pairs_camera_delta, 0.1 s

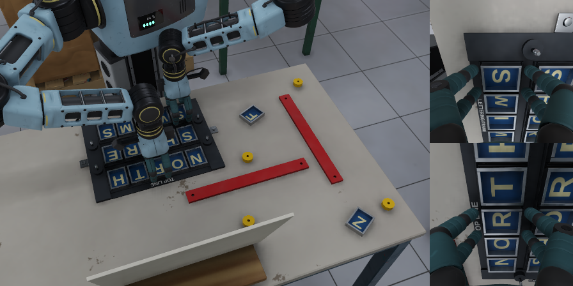R -147 54 1075, 1 62 78, -33 -74 59, 61, tips 19 -38 131, 19 39 131, -19 39 132, -19 -38 131. L -102 -93 1194, 1 62 78, 31 74 -59, 61, tips 19 38 131, 19 -39 131, -19 -38 131, -19 39 131. Base. Camera 900, 0 -63 -78

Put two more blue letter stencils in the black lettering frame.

R: position x=+3 y=-14 z=-19 grip=+1 thumb thumb_x=+0 thumb_y=+1 thumb_z=+0 index index_x=+0 index_y=-4 index_z=+0 middle middle_x=+0 middle_y=-4 middle_z=+0 ring ring_x=+0 ring_y=+0 ring_z=+0 | L: position x=+3 y=-15 z=-17 rotation rx=+0.0 ry=-0.4 rz=-0.6 grip=+1 thumb thumb_x=+0 thumb_y=-1 thumb_z=+0 index index_x=+0 index_y=+3 index_z=+0 middle middle_x=+0 middle_y=+1 middle_z=+0 ring ring_x=+0 ring_y=-3 ring_z=+0 | base forward=+0 left=+0 turn_left=+0.0
